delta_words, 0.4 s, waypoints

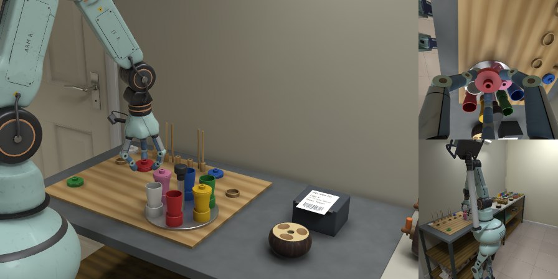R -173 534 1254, 2 99 11, 81 -8 59, 45, tips 0 -30 146, 26 15 146, -26 15 146. Base. Camera 683, 0 35 94, 100 -1 0

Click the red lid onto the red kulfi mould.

R right 67 up 14 near 72 tipaway 1 ccw 8 tipright 2 close 15t500512496i485492494m516491494 B500500500
